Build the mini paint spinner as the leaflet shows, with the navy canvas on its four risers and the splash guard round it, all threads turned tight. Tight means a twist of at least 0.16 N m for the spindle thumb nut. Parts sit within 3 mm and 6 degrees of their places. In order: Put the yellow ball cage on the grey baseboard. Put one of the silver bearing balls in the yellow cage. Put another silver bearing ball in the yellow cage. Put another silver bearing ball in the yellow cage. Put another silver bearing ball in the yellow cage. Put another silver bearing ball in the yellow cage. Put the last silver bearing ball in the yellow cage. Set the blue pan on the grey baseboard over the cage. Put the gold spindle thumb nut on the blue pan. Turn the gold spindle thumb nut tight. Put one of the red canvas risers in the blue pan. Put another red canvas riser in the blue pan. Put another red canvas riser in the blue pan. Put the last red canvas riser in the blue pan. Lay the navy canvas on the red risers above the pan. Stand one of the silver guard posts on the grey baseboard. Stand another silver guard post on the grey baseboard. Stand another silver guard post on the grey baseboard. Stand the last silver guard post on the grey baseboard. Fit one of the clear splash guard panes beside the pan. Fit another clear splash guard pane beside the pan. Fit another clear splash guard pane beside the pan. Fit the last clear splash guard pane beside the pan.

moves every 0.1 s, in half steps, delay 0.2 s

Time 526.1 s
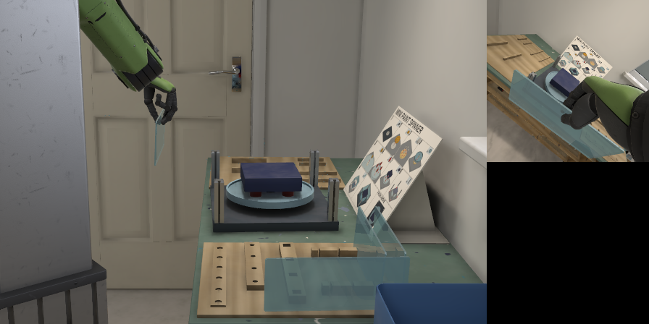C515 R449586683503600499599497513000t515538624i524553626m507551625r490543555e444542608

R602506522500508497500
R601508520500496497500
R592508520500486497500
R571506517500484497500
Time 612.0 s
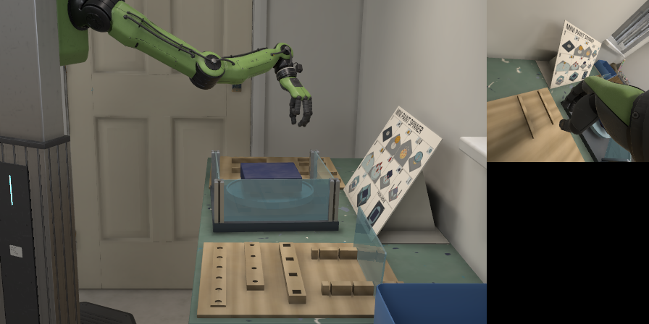C515 R543606772493600494556499417024t515527624i524566625m507566625r490540566e472563755

B500500574
B500500570
B500500564
B500500557
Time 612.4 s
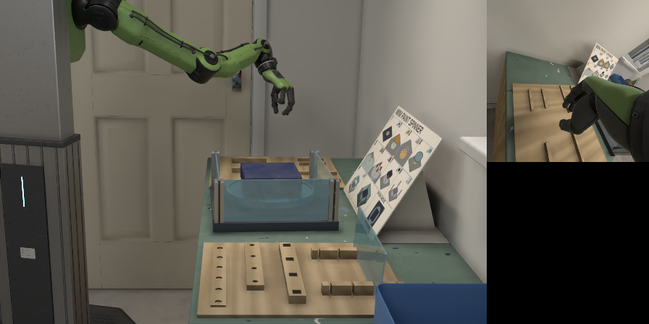C515 R531606816495600492574499433024t515527624i524566625m507566625r490540566e466564782

R501500499 B500500550
B500500543
B500500536
B500500527
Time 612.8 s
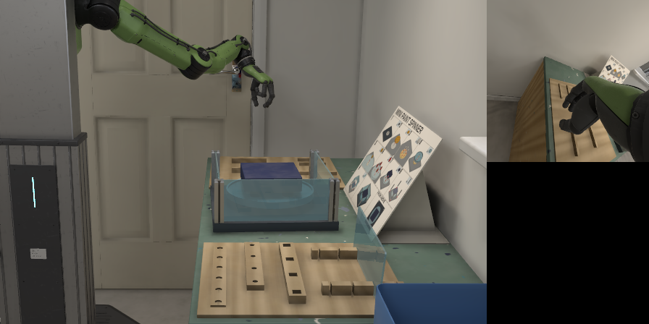C515 R515606848497600491585498448024t515527624i524566625m507566625r490540566e458564802

R501498499 B500500519
B500500510
R503500497500502500500 B499500503
R501500499 B495500500
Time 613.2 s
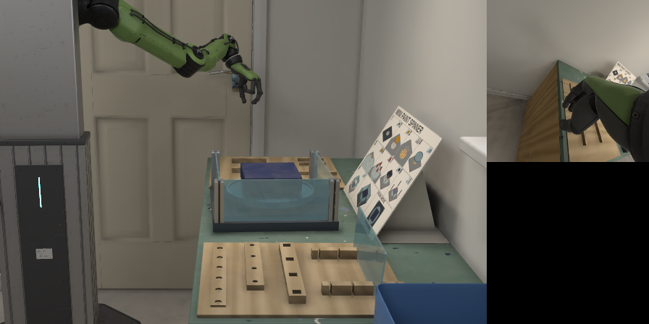C515 R504606864498600491590498457024t515527624i524566625m507566625r490540566e453563811

B488500499
B482500499
B476500499
B471500499
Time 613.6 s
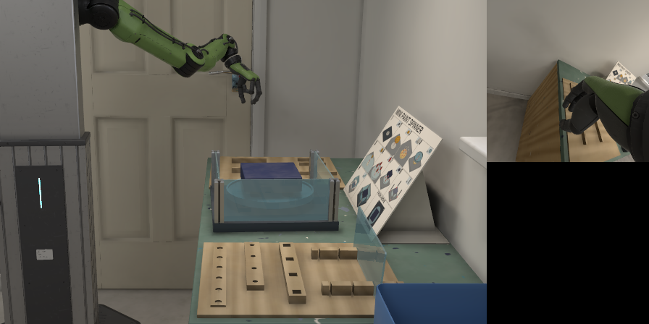C515 R504606863497600491590498457024t515527624i524566625m507566625r490540566e453563809

B465500500
B459500500
B454500500
B450500499
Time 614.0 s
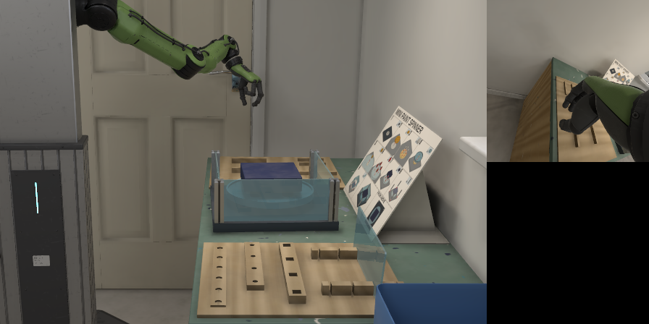C515 R505606853497600491590498457024t515527624i524566625m507566625r490540566e454563797

B446500499
B441500500
B437500500
B435500499
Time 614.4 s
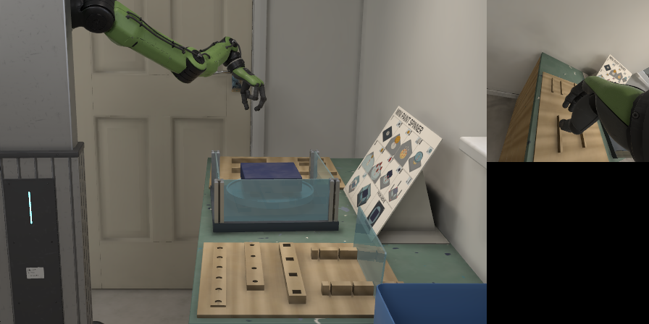C515 R507606829497600491590498457024t515527624i524566625m507566625r490540566e456563775

B433500499
B429500500
B428500500
B427500499
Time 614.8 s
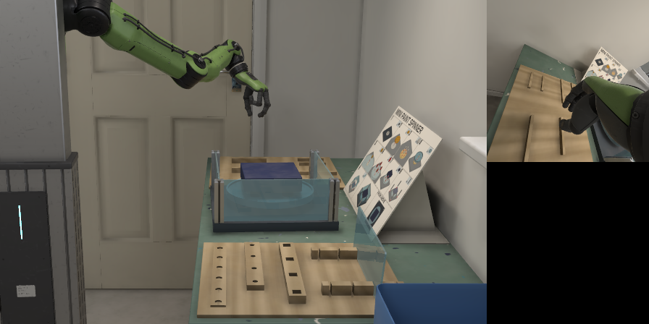C515 R510606801497600491590498457024t515527624i524566625m507566625r490540566e459563747

B427500499
B426500499
B427500499
B428500500
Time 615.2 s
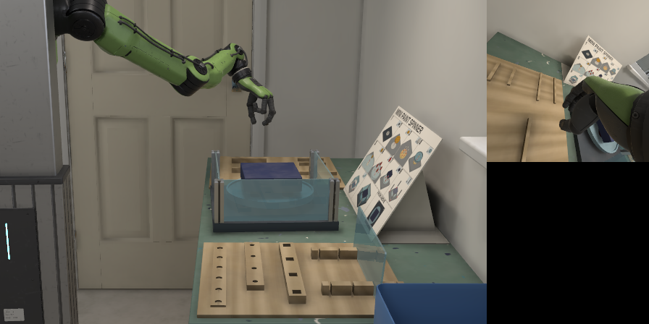C515 R513606773497600491590498457024t515527624i524566625m507566625r490540566e462563716

B429500500
B430500500
B432500499
B436500499
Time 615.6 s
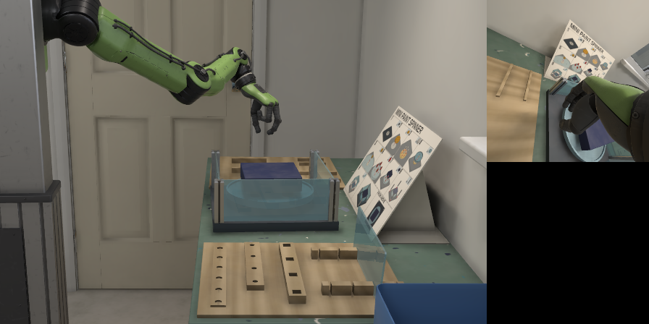C515 R516606741497600491590499457024t515527624i524566625m507566625r490540566e465563684

B440500499
B443500500
B447500500
B452500500
